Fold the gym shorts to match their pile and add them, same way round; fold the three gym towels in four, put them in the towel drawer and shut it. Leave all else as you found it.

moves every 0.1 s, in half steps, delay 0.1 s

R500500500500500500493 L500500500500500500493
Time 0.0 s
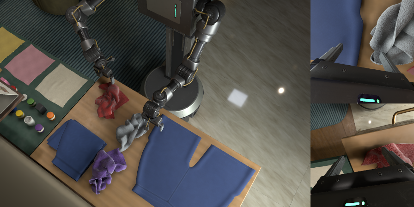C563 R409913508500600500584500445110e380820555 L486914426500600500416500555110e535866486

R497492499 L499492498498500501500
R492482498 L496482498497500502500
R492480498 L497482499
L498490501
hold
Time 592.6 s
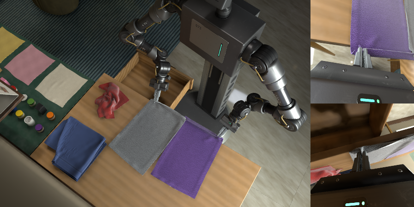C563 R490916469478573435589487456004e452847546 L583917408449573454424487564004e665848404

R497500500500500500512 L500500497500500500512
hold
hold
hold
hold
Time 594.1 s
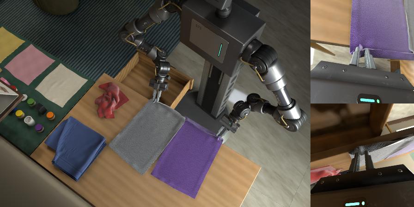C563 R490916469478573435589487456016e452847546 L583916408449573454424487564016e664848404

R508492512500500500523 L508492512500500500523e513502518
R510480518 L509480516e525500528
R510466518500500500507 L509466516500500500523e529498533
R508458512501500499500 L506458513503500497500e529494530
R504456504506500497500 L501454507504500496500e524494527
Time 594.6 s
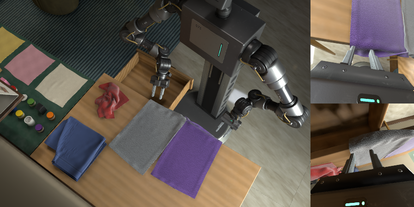C563 R492910473479574436589487456042e453847549 L585910411450574455424487564043e670847410

R497454497507500496500 L494454503507500496500e516498526
R495454494507500496504 L489454502507500496504e511508530
R495458494506500495500 L483458502507500496500e503518540
R493460493506500495500 L480460499506500495500e497526551
R492468491504500496500 L482470498504500496500e491526551
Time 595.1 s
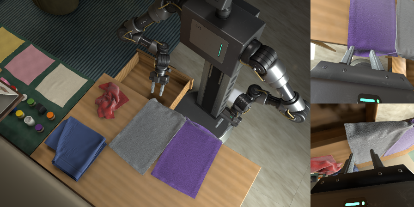C563 R491898471482579441588486455046e448843547 L581898412453579460424486563047e673850419

R493478493504500499500 L486478496e491522541
R496488496 L492488497501498499500e493516525
R499496499501500499500 Le495508512
L500500500500500500500
hold
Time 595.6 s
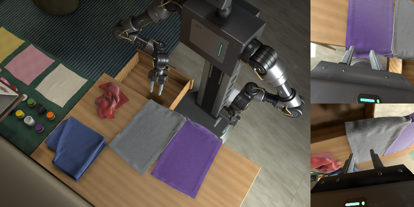C563 R490896470483580442588486455046e444837544 L580896411454580461423486563047e671853424

hold
hold
hold
hold
hold
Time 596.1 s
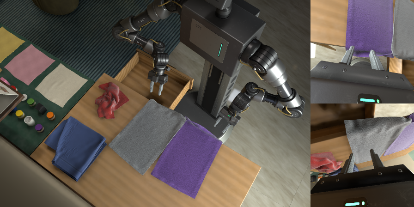C563 R490896471483580442588486455046e444837544 L580896411454580461423486563047e671853424

hold
hold
hold
hold
hold
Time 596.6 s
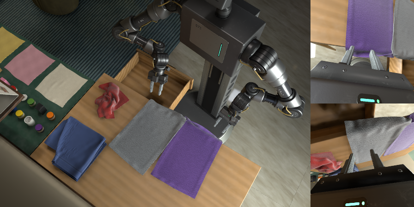C563 R490896470483580442588486455046e444837544 L580896411454580461423486563047e671853424

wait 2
R500500497 L497500500
R492498488e485482486 L486498494e492514518
R484494476e467452466 L471496486e480528534
R476494465501502501500e450418435 L460496479e465538548
R471494459501502501500e448396409 L450494475499500499500e449544551
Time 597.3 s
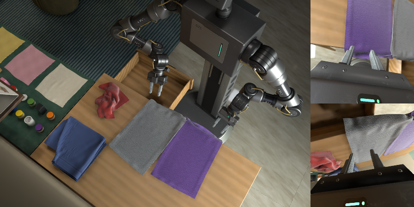C563 R488895467482579442588486454046e438828537 L576895409454580461423486563047e667858430

R466496458501504501500e460394401 L444494470e433552560
R460496455501504501500e477408408 L435494467497500500500e409560581
R457498452503504503500e490438431 L434494465e379560605
R456496451503504503500e498466456 L431494465497500497500e342558623
R457498455504506502500e502486472 L432496466e306540625
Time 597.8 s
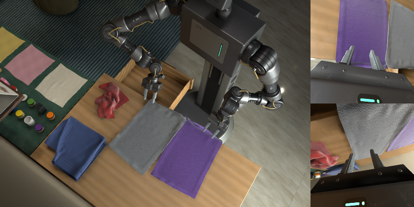C563 R478893454478579443587489451046e432810518 L560894401454579460423488563047e640872452

R456498451e503486470 L430498466e280518605
R455500444503504503500e505482463 L424500466497500497500e317504535
R453498438501506504500e507480459 L417502461e374500473
R454500437501506504500e508484464 L418502456497500497500e421500447
R455498438503504503500e508488466 L417502456497500497500e445500442
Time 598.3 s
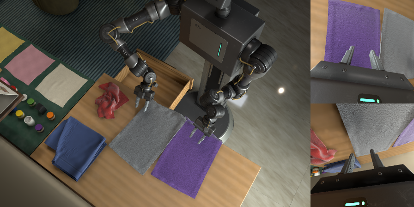C563 R466893440474579445584491447046e433806510 L540893392456580459424490564047e601875459

R455498441503504503500e509490468 L416498460e456496445
R452502443500506503500e510492469 L416500463496500498500e462494451
R452506443500506503500 L414502461e463492458
R455508444501504504500 L414508461497500500500e466492458
R458510444503504503500 L417512461497500500500e467490457
